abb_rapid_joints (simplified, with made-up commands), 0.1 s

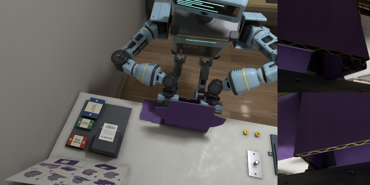R joints 108 36 -87 117 -134 84 -99, 542 -122 839, 54 2 -84, -2 100 1, 3. L joints 141 23 -126 115 -124 61 -73, 548 101 842, 58 0 -82, -1 100 -1, 13. Torso joints 350. Base. Camera 1036 -83 1812, -52 -20 -83, -24 97 -7
T_ROB_R: MoveAbsJ [107.9,36.1,-87.2,116.8,-133.7,84.0,-99.2], v10, fine, tool0;
T_ROB_R: g_MoveTo 2.6;
T_ROB_L: MoveAbsJ [141.3,22.7,-126.2,115.1,-124.0,60.6,-72.9], v10, fine, tool0;
T_ROB_L: g_MoveTo 12.8;
Set_torso [349.7];
Set_base [0.0,0.0,0.0];

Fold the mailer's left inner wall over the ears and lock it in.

T_ROB_R: MoveAbsJ [106.9,36.4,-87.7,116.7,-134.9,82.3,-99.3], v80, fine, tool0;
T_ROB_R: g_MoveTo 0.0;
T_ROB_L: MoveAbsJ [139.0,21.9,-127.9,114.6,-129.4,61.4,-69.9], v150, fine, tool0;
Set_torso [348.6];
